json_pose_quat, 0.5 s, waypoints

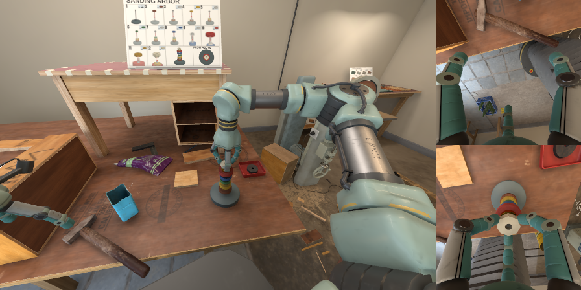R 472 -243 944, 0 0 -100, -80 -60 0, 35, tips 0 -25 145, 22 13 146, -23 13 146. L 398 269 986, 0 0 -100, 0 -100 0, 142, tips 0 82 147, 71 -41 147, -71 -41 147. Base. Head -25 33. Camera 106 -38 1301, 76 -35 -55, -42 -91 0
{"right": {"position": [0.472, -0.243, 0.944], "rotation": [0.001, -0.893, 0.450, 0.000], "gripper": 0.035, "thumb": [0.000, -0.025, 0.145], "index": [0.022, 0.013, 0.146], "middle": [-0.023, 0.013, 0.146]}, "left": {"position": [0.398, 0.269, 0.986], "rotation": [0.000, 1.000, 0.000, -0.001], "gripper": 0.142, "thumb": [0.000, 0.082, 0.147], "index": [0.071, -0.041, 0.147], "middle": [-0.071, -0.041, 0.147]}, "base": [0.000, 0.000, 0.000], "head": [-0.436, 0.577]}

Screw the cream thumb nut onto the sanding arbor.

{"right": {"rotation": [0.001, -0.452, 0.892, -0.001], "gripper": 0.020, "thumb": [0.000, -0.018, 0.143], "index": [0.011, 0.008, 0.141], "middle": [-0.010, 0.005, 0.140]}, "base": [0.000, 0.000, 0.001], "head": [-0.431, 0.577]}
